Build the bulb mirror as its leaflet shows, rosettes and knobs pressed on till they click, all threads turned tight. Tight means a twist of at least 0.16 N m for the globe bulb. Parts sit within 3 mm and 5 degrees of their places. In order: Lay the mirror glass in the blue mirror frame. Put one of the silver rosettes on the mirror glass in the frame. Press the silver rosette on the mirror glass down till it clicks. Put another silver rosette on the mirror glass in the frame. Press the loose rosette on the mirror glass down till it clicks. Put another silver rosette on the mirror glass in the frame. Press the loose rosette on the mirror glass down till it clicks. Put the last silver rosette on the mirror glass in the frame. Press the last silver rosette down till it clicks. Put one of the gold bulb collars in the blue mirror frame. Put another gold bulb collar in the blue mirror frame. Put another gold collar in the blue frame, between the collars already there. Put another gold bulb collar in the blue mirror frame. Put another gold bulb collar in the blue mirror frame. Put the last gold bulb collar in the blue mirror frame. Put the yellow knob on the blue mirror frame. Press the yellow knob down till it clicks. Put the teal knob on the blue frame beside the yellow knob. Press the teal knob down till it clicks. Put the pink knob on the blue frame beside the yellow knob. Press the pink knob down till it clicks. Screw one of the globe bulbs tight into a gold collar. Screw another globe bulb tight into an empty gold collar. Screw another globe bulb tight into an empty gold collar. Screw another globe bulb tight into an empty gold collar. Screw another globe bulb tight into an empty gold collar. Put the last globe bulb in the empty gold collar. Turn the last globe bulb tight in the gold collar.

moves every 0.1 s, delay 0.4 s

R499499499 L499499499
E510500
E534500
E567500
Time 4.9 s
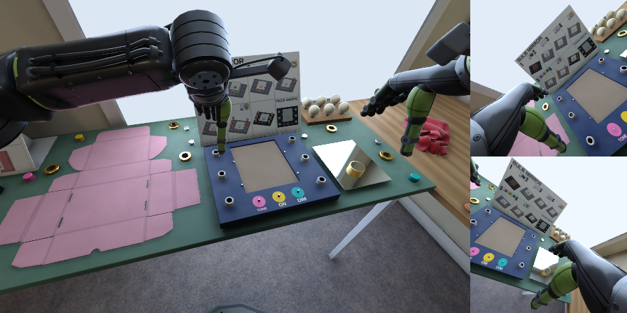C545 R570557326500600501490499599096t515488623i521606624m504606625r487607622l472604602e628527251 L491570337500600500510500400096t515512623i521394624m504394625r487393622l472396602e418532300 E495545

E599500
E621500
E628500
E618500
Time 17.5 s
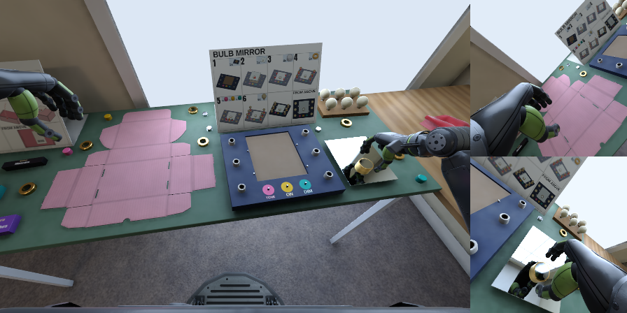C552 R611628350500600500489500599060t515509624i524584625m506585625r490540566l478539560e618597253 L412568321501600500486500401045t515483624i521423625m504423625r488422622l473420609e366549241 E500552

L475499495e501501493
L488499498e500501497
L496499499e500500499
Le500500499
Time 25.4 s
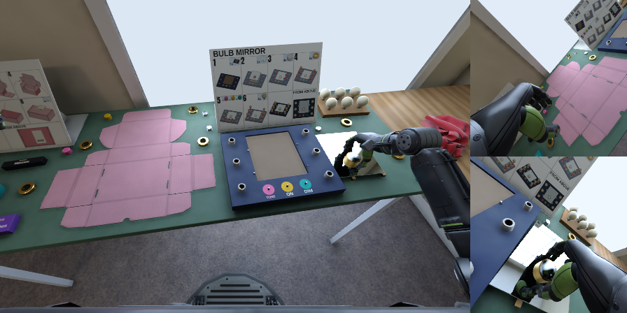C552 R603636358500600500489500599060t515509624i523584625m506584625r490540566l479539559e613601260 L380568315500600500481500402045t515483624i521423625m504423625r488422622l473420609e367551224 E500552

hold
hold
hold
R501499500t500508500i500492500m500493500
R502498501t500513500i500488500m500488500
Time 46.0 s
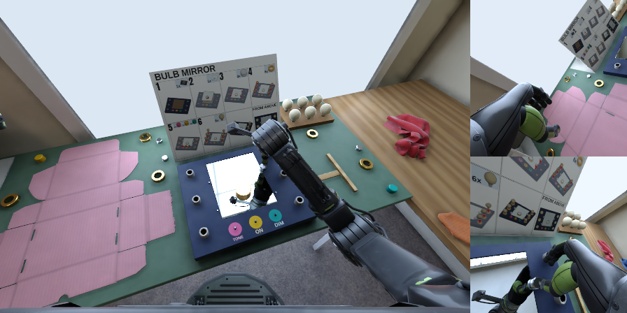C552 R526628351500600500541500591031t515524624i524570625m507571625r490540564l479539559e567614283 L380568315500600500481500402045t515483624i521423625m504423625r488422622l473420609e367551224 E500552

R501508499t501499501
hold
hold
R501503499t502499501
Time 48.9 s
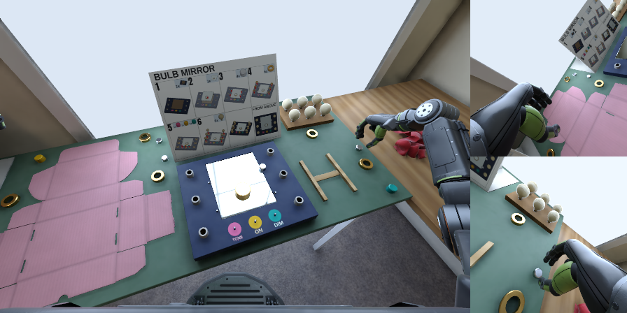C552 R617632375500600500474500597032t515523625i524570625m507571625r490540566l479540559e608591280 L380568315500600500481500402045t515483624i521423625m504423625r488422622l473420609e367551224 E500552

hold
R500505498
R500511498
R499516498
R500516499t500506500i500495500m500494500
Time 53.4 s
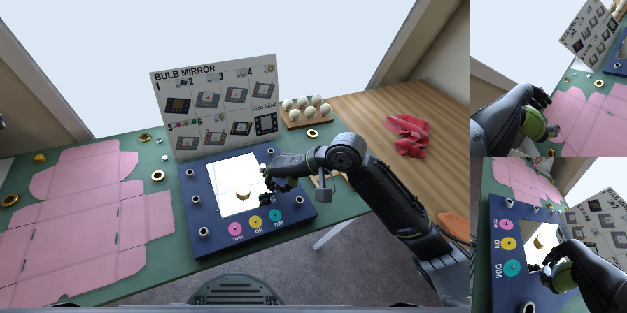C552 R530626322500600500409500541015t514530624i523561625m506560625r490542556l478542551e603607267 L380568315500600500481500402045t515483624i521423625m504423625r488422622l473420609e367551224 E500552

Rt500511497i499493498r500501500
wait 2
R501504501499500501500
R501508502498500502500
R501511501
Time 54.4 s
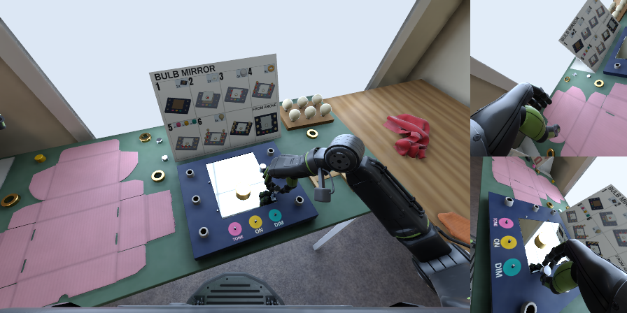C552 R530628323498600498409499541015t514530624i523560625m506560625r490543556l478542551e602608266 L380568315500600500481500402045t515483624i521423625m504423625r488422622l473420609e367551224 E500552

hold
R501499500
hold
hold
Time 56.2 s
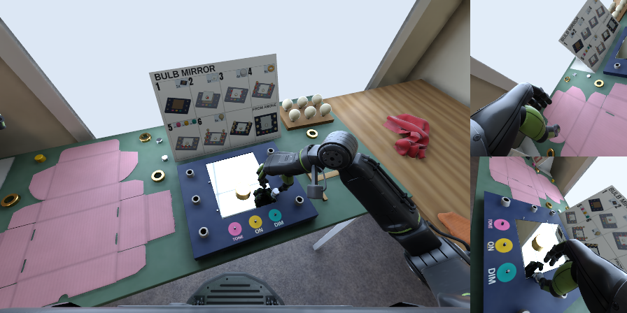C552 R527627325500600500409500541032t514523624i524570625m506570625r490541561l478540556e600608269 L380568315500600500481500402045t515483624i521423625m504423625r488422622l473420609e367551224 E500552

R501507499t501500500r500500502
R501508499
R501509499r500499501l500499501
Rr500499501
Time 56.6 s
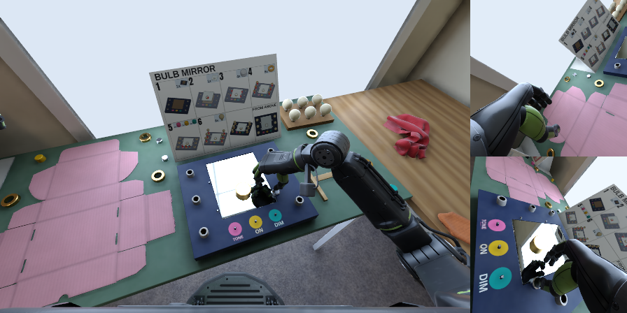C552 R525629327500600500409500541032t514523624i524570625m507570625r490541564l478540558e598609271 L380568315500600500481500402045t515483624i521423625m504423625r488422622l473420609e367551224 E500552

hold
Rt502501501
hold
Lt500503501i500496501m500498500r500501500
Lt500512501i501486502m500491501r500515494l501507499
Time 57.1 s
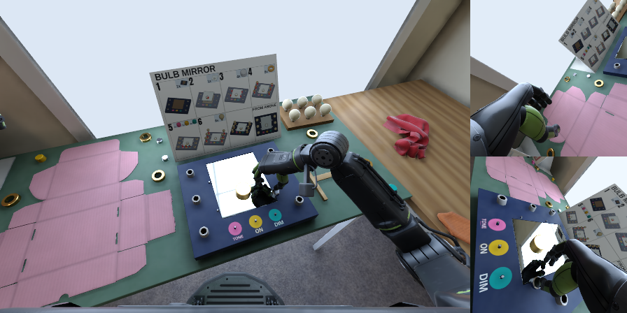C552 R525629327501600500409501541032t514523624i524570625m507570625r490540566l478539560e597609271 L380568315500600500481500402045t515483624i521423625m504423625r488422622l473420609e367551225 E500552

Rt502500501 Lt500521500i502480501m501481501r501533476l503524491
Lt500524498i503477498m502475500r502535456l506539472
Lt500518498i502484497m502480499r500521454l505533458
Lr500506471l503516464
Lr501500488l500501479
Lr500499496l500499491
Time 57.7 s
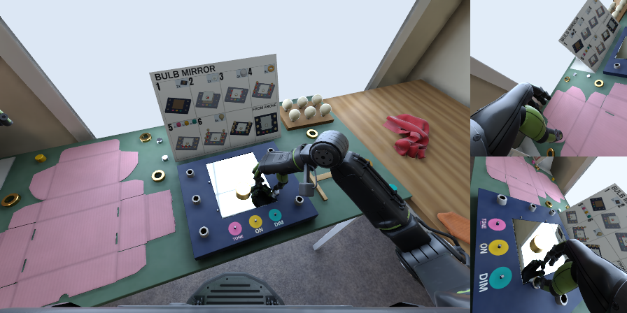C552 R525629327501600500409501541032t515524624i524570625m507570625r490540566l478539560e597609271 L380568315500600500481500402075t515498625i522406627m505410627r490448607l475438605e367551225 E500552

Lm500499500r501500498l500499497
Lr501500498l501500498
R501507498 L503501504t500485501i500514501m500510500l501500498
R501502498 L506506509500499500500t500484501i500515501m500512500
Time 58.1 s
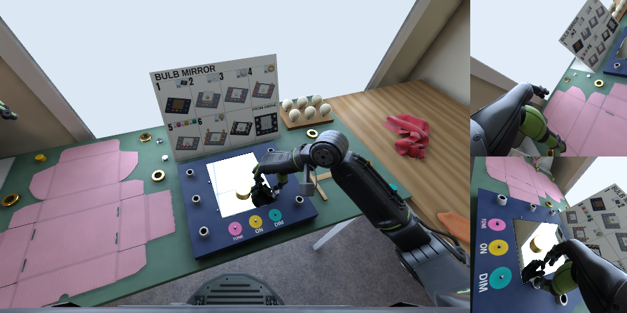C552 R525629327501600500409501541032t515524624i524570625m507570625r490540566l478539560e597609271 L380568315500600500481500402096t515512623i524394624m506394625r489460568l478461563e367551225 E500552

R502496499t503500501 L512514517500498500500t500486501i500513501m500511500
R503488499 L519522527500497500500t500489500i500511500m500511500
R509479499500502501500t500493500i500507500m500507500e504496501 L525529534500496501500t500487500i500512500m500512500
R521474498500506501500 L527533538500495501500t500487500m500512500
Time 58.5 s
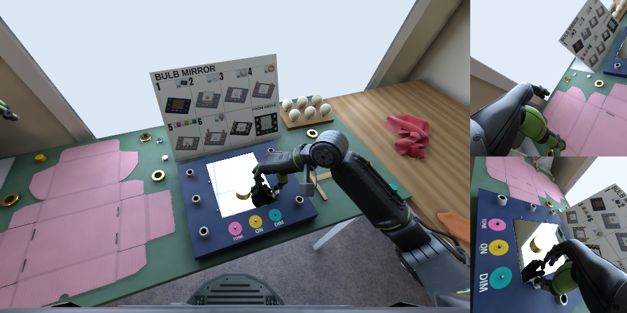C552 R525629327501600500409501541031t514524625i524570625m507570625r490540566l478539560e597609271 L381569316500600500482500402089t515504624i524402626m506399626r490460566l479461560e367551225 E500552

R534471497500510500500t498494499 L528535541500495500500t500489500i500511500m500512500
R545470494500512500500 L529535541500495500500t500491500i500511500m500512500
R551469494500514500500 L529535540500495501500t500497500i500505500m500511500
R553469493500515500500 L529534540501496501500t500498500i500504500m500506500
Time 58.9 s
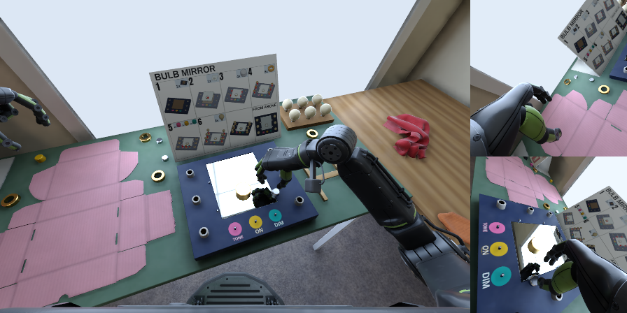C552 R527623326500600500410500543038t517521625i524573626m507574625r490540566l478539560e598608272 L389580328500600500486500401057t515488625i524418626m506414626r490460566l479461559e367550232 E500552

R552470493500515500500e528478476 L528534540501495500500t500498499i500503499m500502499
R552470494500514500500e525478476 L528535540501495500500t501482496i499511498m500508497r500499498l500499499
R552469494499514500500e522477476 L528535541501495500500t500495499i500503499m500504499r500499500l500499500e520510546
R553469494499515500500e519478477 L528535541501495501500t501483495i499508498m500509497r500499498l500500498
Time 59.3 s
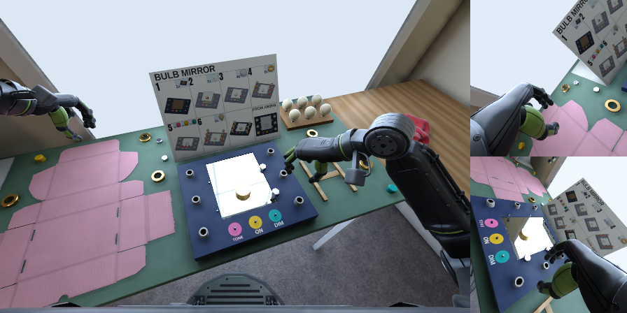C552 R547610324500600500420500560045t515517624i524577625m507577625r490540566l478539560e610601265 L401595346500600499493499400036t515479625i524428626m506428626r490460566l479461559e368551250 E500552

R553470494500515499500e514482479 L527533539501495501500t499508502i500495501m500496502r500500501l500500501
R553470494500515499500e510486483 L526534537500495500500
R552469493500515500500e507488488 L521532531501496500500
R552469494500515500500e507488491 L513532520t500505501
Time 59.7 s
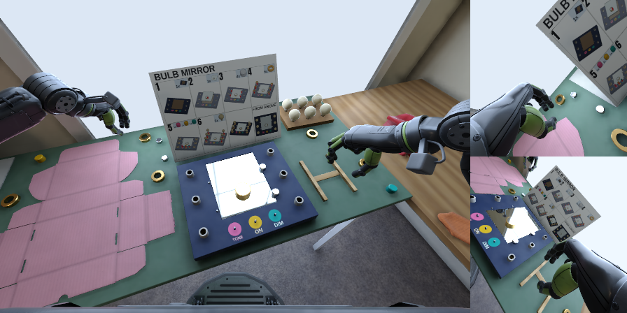C552 R570597322499600500435500576045t515517624i524577625m507577625r490540566l478539560e622591254 L413611364500600499500499400019t515469623i523435624m506434624r490459565l479460559e374556270 E500552

R552469494499514499500e507486496 L506526510
R552469493499514499500 L501515504501499500500
R547472494500514499500e507482496 L499507500
R539477495500512499500e508479492
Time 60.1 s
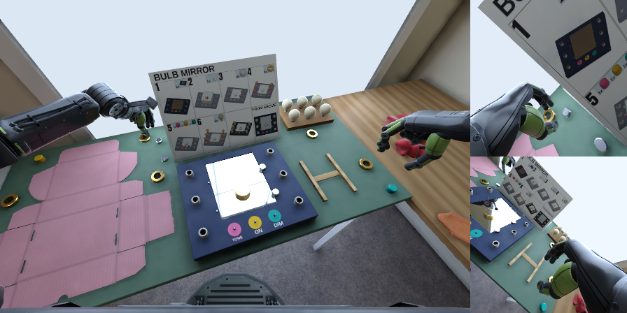C552 R592584319499600500454499589045t515517624i524577625m507577625r490540566l478539560e626584246 L423626378500600499506499400030t514475624i523431625m506430626r490460566l478461560e386562287 E500552

R528483496500508499500e506484494
R515490498500504499500e503491498
R506495499500502500500e502494498
Re501498499
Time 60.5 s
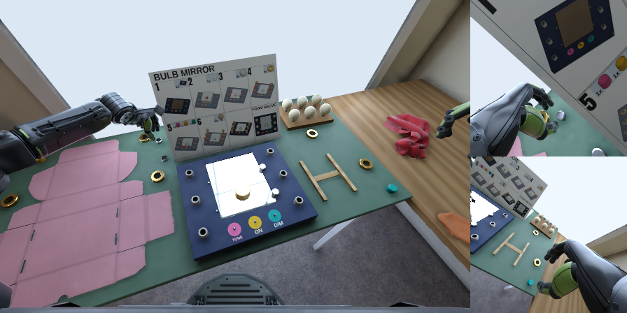C552 R614572317499600500473500596045t515517624i524577625m507577625r490540566l478539560e629578244 L424633380500600500507500400031t515476624i523431625m506430626r490460566l478461560e390566290 E500552

R500499499
hold
hold
hold
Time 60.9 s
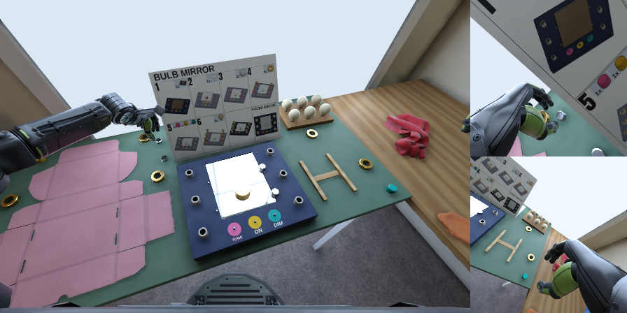C552 R620568317499600500479500598045t515517624i524577625m507577625r490540566l478539560e631573242 L424632380500600500507500400031t515476624i523431625m506430626r490460566l478461560e390566290 E500552

hold
R497498499 L498499499
hold
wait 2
L502504497
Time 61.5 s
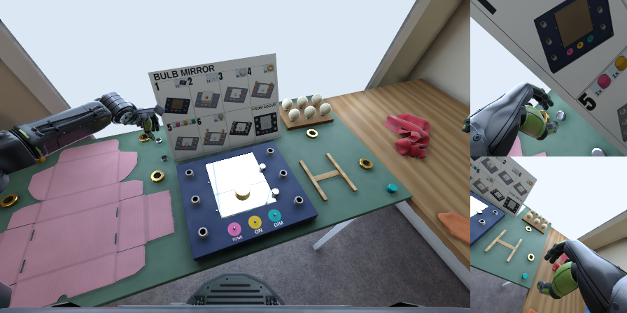C552 R620568317499600500479500598045t515517624i524577625m507577625r490540566l478539560e631573242 L424632380500600500507500400031t515476624i523431625m506430626r490460566l478461560e390566290 E500552

L504508496
L504514496
L503517497
L501515498
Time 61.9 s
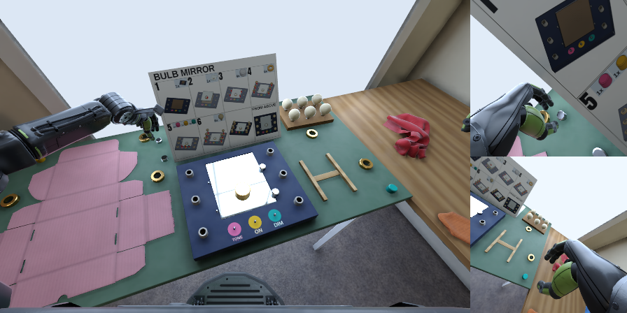C552 R620568317499600500479500598045t515517624i524577625m507577625r490540566l478539560e631573242 L424632380500600500507500400031t515476624i523431625m506430626r490460566l478461560e390566290 E500552

L500511499t500494500i500505500m500506500
L499507499i500510500m500511500
L499504499t500494500m500506500
L499502499t500495500i500505500m500506500
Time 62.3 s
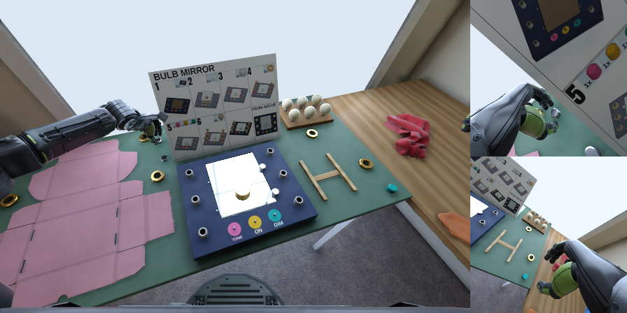C552 R620568317499600500479500598045t515517624i524577625m507577625r490540566l478539560e631573242 L425638379500600500507500400031t515476624i523431625m506430626r490460566l478461560e391569290 E500552

Lt500498499i501500500m500501499
Lt501493498i500502499m500504498l500500499
Lt501489496i499505498m500505497r500500497l500500497
Lt502486496i499506498m500505498l501500497
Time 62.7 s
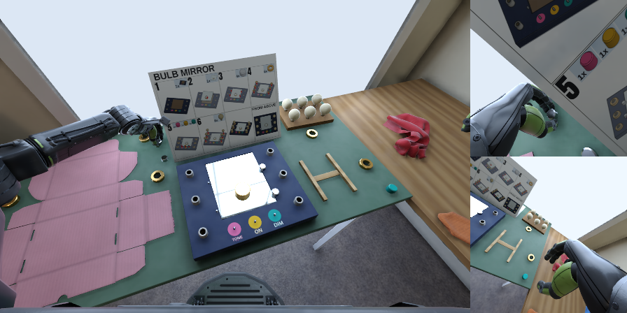C552 R620568317499600500479500598045t515517624i524577625m507577625r490540566l478539560e631573243 L426641379500600500507500400019t515472625i523439626m506438626r490460566l478461560e391571291 E500552

hold
Lm500505498r500500497l501499498
Lt501488497l501500498
Lr500500497l500500498
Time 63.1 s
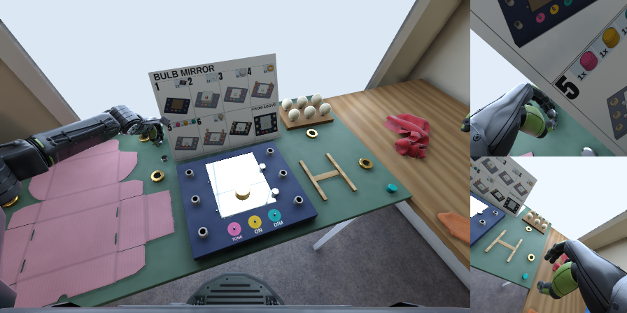C552 R620568317499600500479500598045t515517624i524577625m507577625r490540566l478539560e631573243 L426641379500600500507500400017t515471624i524439625m506440625r490460565l478461559e392571291 E500552

Lr500500497l500500498
L499500498
L499494497r499499497l500499498
L499486494
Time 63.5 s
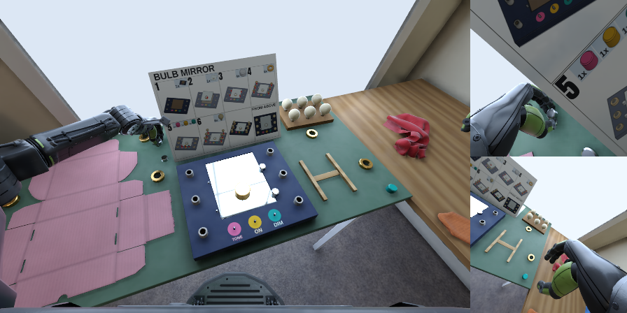C552 R620568317499600500479500598045t515517624i524577625m507577625r490540566l478539560e631573243 L426641379500600500507500400015t515470624i524440625m506440625r491460561l479460555e392571291 E500552

L498481482500499500500e486489489
L496481468500498500500i498506498r500499499l500499498e478487480
L495485454500498500500e473489471
L497489444500497500500e473492466
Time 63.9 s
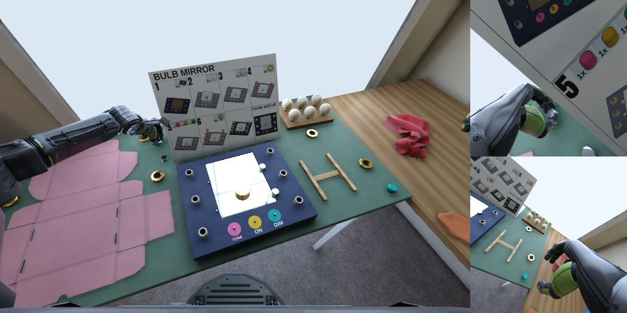C552 R620568317499600500479500598045t515517624i524577625m507577625r490540566l478539560e631573242 L426641379500600500506500400015t515470624i524439625m506440625r490460558l479460553e391570290 E500552

L506489442500497500500r500498499
L518487445499497500500
L534486456499496500500
L547486466499495500500
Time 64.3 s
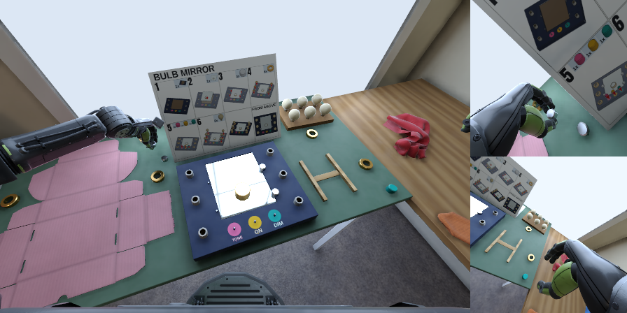C552 R620568317499600500479500598045t515517624i524577625m507577625r490540566l478539560e631573242 L424633363500600500509500400015t515470624i523439625m506440625r490458556l478458551e379565277 E500552

L555486476499496500500e522506532
L559486481499496500500e531507541
L560486483499496500500e539510544
L558486483499496500500e545510543
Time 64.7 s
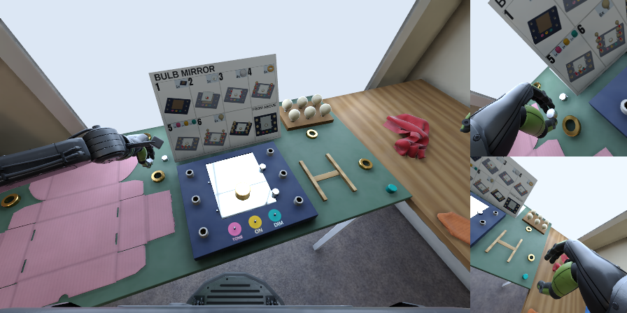C552 R620568317499600500479500598045t515517624i524577625m507577625r490540566l478539560e631573243 L433628344500600501514501401015t515470624i523439625m506440625r490457556l478458551e376565273 E500552

L554490483499497500500e549508539
L548496485500497500500
L534509489
L519521493500499500500
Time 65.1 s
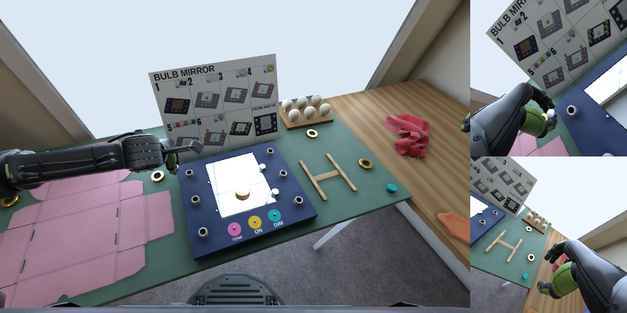C552 R620568317500600500479500598045t515517624i524577625m507577625r490540566l478539560e631573242 L460621334500600500522500402015t515470624i523439625m506440625r490457556l478458551e393569293 E500552

L508520496
L502512498
L499504499
hold
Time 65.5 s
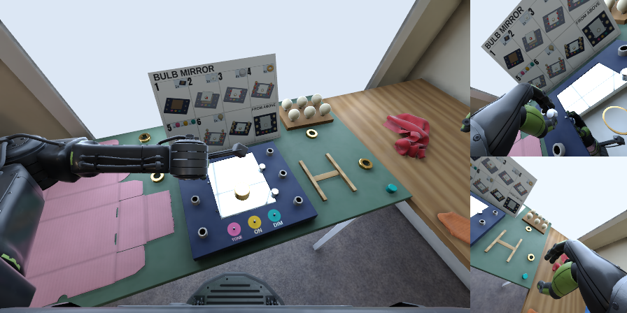C552 R619568317499600500479500598045t515517624i524577625m507577625r490540566l478539560e630573242 L477621329500600500525500403015t515470624i523439625m506440625r490457556l478458551e406573301 E500552

hold
hold
L499500500
hold
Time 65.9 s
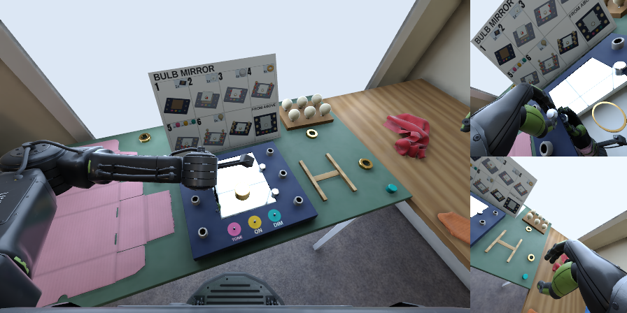C552 R619568317500600500479500598045t515517624i524577625m507577625r490540566l478539560e631573242 L479627328500600500526500403015t515470624i523439625m506440625r490457556l478458551e409577301 E500552

L499499499
hold
L499499499
L497503501
L496506503
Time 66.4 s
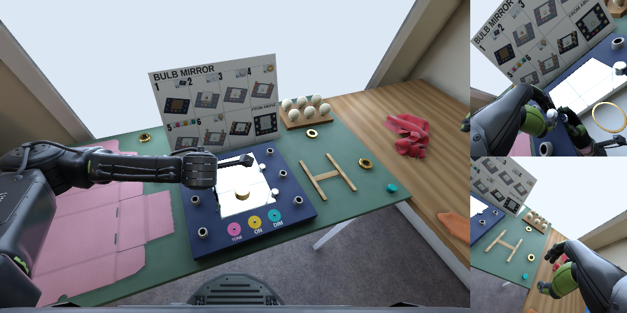C552 R619568317499600500479500598045t515517624i524577625m507577625r490540566l478539560e631573242 L479627328500600500526500403015t515470624i523439625m506440625r490457556l478458551e409577301 E500552

L497509502
L498510500i499507498m500504499
L499508499
L499505499
hold
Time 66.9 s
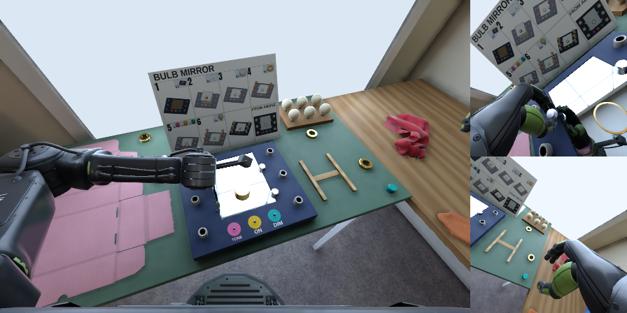C552 R619568317499600500479500598045t515517624i524577625m507577625r490540566l478539560e631573242 L478629329500600500526500403015t515470624i523439625m506440625r490457556l478458551e408577301 E500552

hold
hold
L499500499t501494499i500504499m500502499
Lt500499500i500501500m500501500
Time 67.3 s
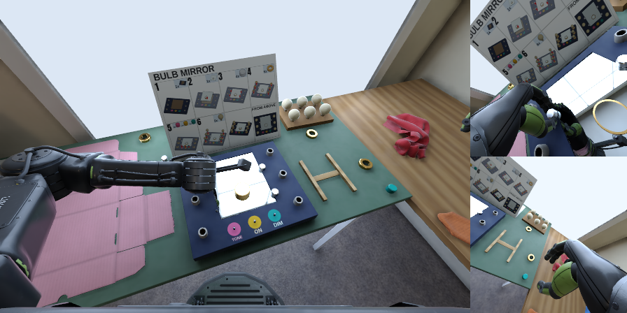C552 R619568317499600500479500598045t515517624i524577625m507577625r490540566l478539560e631573242 L478633329500600500526500403015t515470624i523439625m506440625r490457556l478458551e408579300 E500552

Lt500502500i500498500m500498500
Lt500504500i499495500m500495500
L500495499t500507500i500492500m500490500r500501502l500501501
L499489500t500507500i500492500m500491500r500504504l501502505e501491504
L499487502t500503500i500495500m500495500r500501505l500501504e500490504
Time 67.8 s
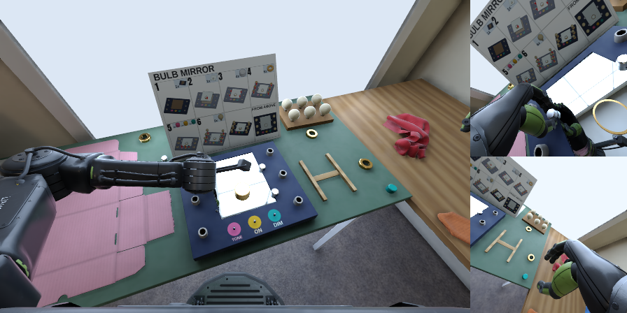C552 R619568317499600500479500598045t515517624i524577625m507577625r490540566l478539560e631573242 L478633329500600500526500403016t515470624i524439625m506440625r490457556l478458551e408579300 E500552

L497488506i500499500r500501503l501502504
L495493513r500499504l500501504
L494498517l501501504
L495502512t500499500r500499503
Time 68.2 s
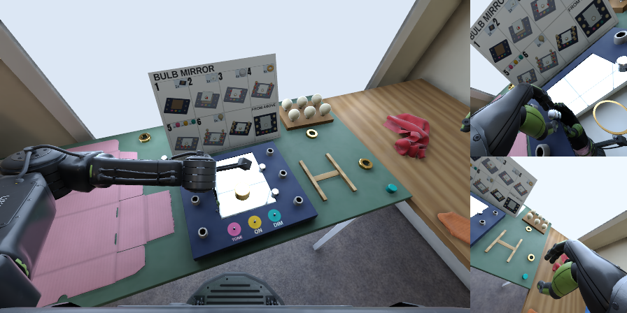C552 R619568317499600500479500598045t515517624i524577625m507577625r490540566l478539560e631573242 L478631329500600500526500403030t515477624i524431625m506431625r490458558l478459552e408578300 E500552

L497505503r500500502
L499506499l500500501
L499505499
R499499499 L499508499r500501501
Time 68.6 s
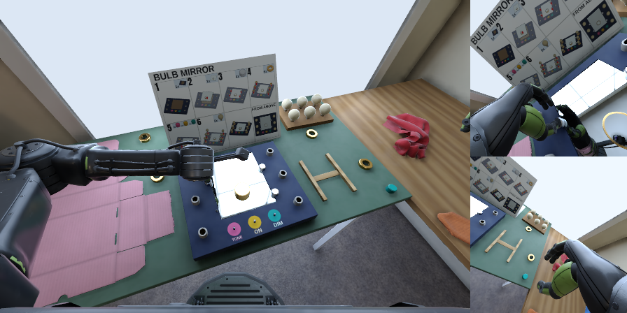C552 R619568317499600500479500598045t515517624i524577625m507577625r490540566l478539560e630573242 L477628334500600500526500403032t515477624i523430625m506430625r490459563l479461558e407575301 E500552

L498509499t501500501
hold
Lr500500501
L498510499t503500501
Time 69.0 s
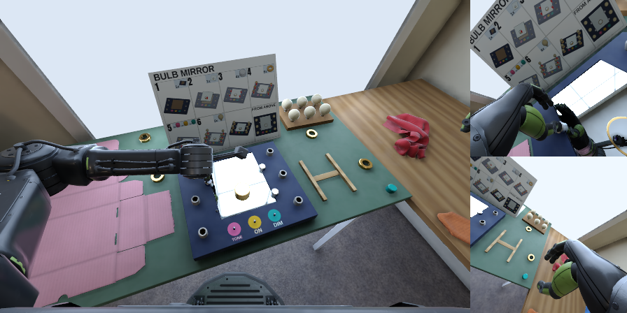C552 R619568317499600500479500598045t515517624i524577625m507577625r490540566l478539560e630573243 L477630336500600500525500403031t514476624i523430625m506430625r490459565l479461559e407576301 E500552

L498510498500499501500
L498510498
hold
L498509499t504500501
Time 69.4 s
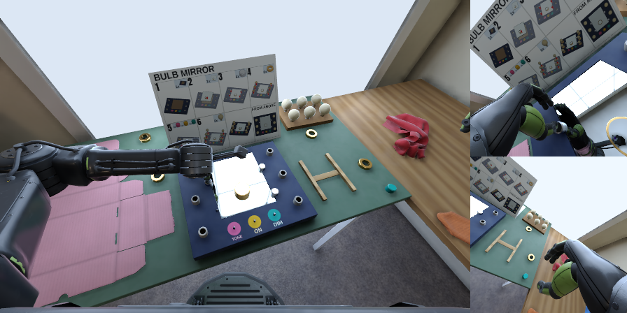C552 R619568317499600500479500598045t515517624i524577625m507577625r490540566l478539560e630573243 L477630336501600500525500403031t513476624i523430625m506430625r490460566l479461559e407576301 E500552

L498505499
L498499499
L498493499
L496486499t502501500
L485481500501498500500t499500499e489487498
L472480501500495500500t498500499e480486492
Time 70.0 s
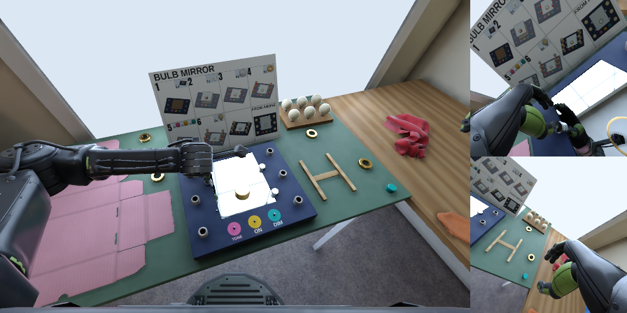C552 R619568317499600500479500598045t515517624i524577625m507577625r490540566l478539560e631573243 L476630336500600499526499403031t515476625i523430625m506430625r490459566l479461559e407576301 E500552

L459484502500493500500e471487484
L450488504500492500500e466487478
L446489506500492500500e465486474
L447489508500491500500
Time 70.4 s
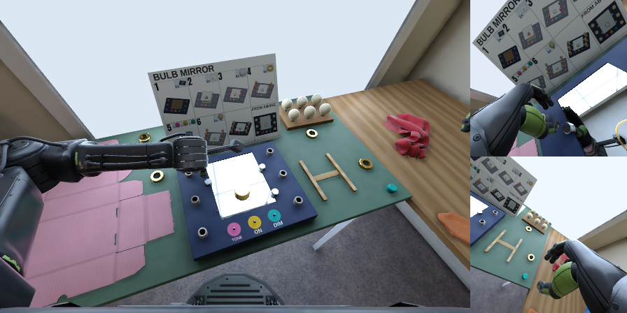C552 R619568317499600500479500598045t515517624i524577625m507577625r490540566l478539560e630573242 L472624336500600500528500404031t517476625i523430625m506430625r490459566l479461559e404573300 E500552

L454488518500491500500
L464491530500492500500
L475495538500493500500
L485503539501494500500
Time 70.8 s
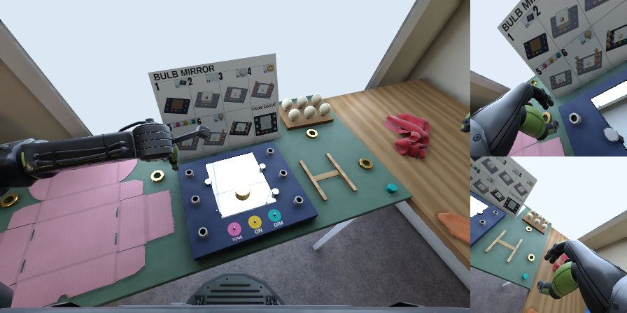C552 R620568317499600500479500598045t515517624i524577625m507577625r490540566l478539560e631573242 L451619338500600500540500408031t516476624i523430625m506430625r490459566l479461559e391567291 E500552

L492518529501496500500e510504510
L495533517
L497535507501499500500
L499531500
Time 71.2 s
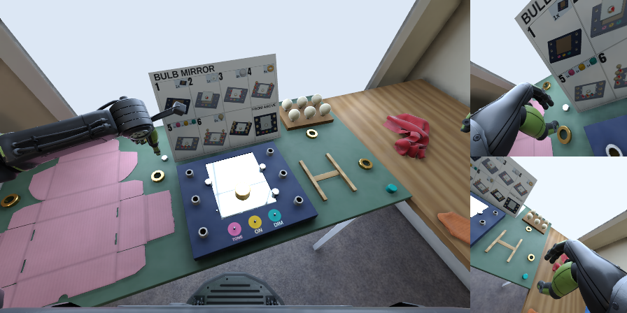C552 R620568317499600500479500598045t515517624i524577625m507577625r490540566l478539560e631573243 L437616352500600499550499413031t516476624i523430625m506430625r490459566l479461559e386564286 E500552

L499520498
L500510498
L500503499
hold
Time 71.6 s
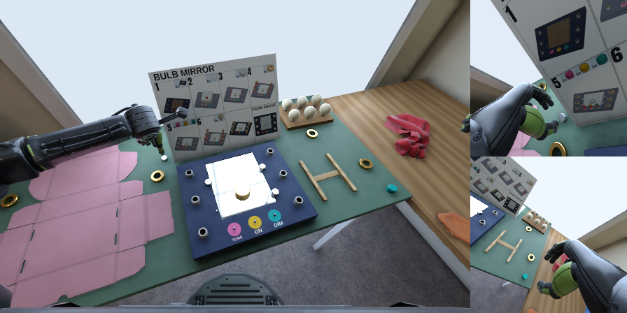C552 R620568317499600500479500598045t515517624i524577625m507577625r490540566l478539560e631573242 L435629359500600499553499415031t516476624i523430625m506430625r490459566l479461559e389568289 E500552

hold
hold
hold
L500505500
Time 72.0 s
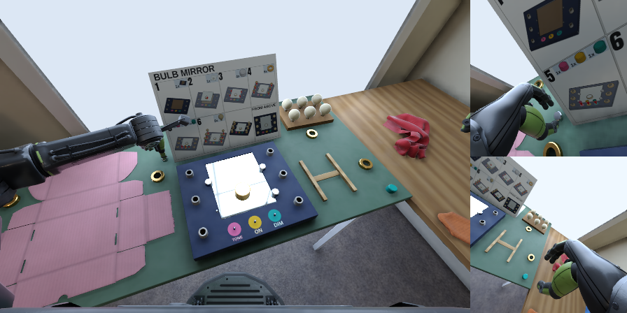C552 R620568317499600500479500598045t515517624i524577625m507577625r490540566l478539560e631573242 L436633358500600500553500415031t516476624i523430625m506430625r490459566l479461559e390571289 E500552

L501511501
L500516500
L499517500t499495500i500506500m500506500
L499512500t500498500i500502500m500501500
L500506499t500494499i500503499m500503499r500500499l500500499
L500502499t500496500i500505500m500505500r499500500l501500500
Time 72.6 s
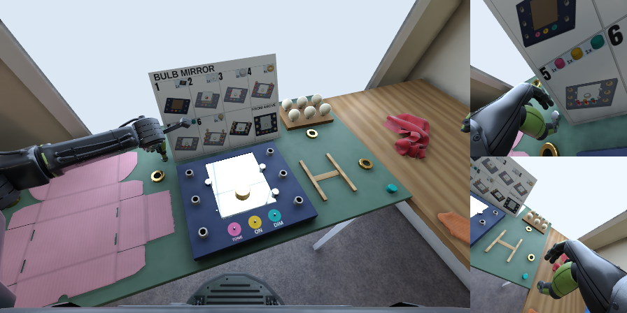C552 R620568317499600500479500598045t515517624i524577625m507577625r490540566l478539560e631573242 L436637359500600500553500415031t516476624i523430625m506430625r490459566l479461559e391572289 E500552

Li500504500m500504500
Lm500504501l500500501
L498502500t501496500i500504500m500505500
Lt501495500
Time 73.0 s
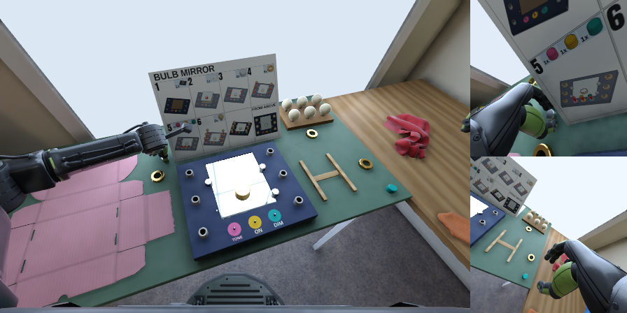C552 R620568317499600500479500598045t515517624i524577625m507577625r490540566l478539560e631573243 L436641359500600500553500415024t515473624i523434625m506433625r490459566l479461559e392575289 E500552

Lt501496499i500500499m500501499
Lt501491497i500501499m500502498r500500498l501500498
Lt502486496i499503499m499504498r500500497
Li499504499l501499497
